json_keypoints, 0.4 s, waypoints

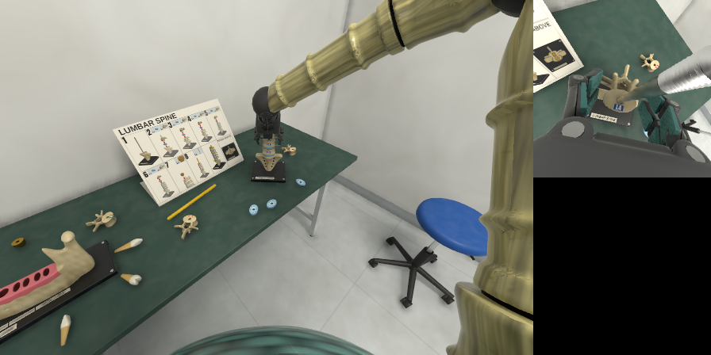R 839 -90 180, 59 -9 -81, -15 -99 0, 71. Base. Head -6 40. Camera 135 -9 573, 76 -8 -65, -10 -99 0
{"arm": {"points": [769.2, -78.4, 277.1, 846.4, -44.7, 180.3, 832.5, -134.5, 180.6]}, "base": [0.0, 0.0, 0.000], "head": [-0.100, 0.701]}

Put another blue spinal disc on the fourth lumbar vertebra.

{"arm": {"points": [699.5, -71.2, 297.0, 776.8, -37.7, 200.2, 762.8, -127.5, 200.7]}, "base": [0.0, 0.0, 0.001]}
